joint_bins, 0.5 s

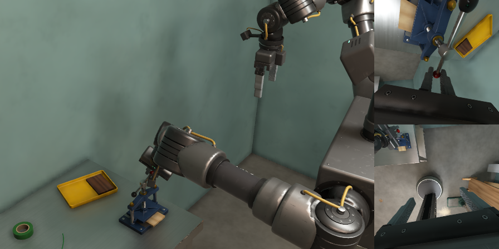R joints 152 32 -115 120 -75 50 172, 392 -236 1239, 0 0 -100, 0 -100 0, 110. L joints 96 -6 -125 66 -32 -3 80, 687 -74 902, 45 -34 -83, 89 10 44, 18. Torso joints 738. Camera 11 1026 1907, 38 -76 -53, -88 -47 3

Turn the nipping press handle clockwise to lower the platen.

128 128 128 128 128 128 128 255 126 131 137 133 120 127 95 33 129
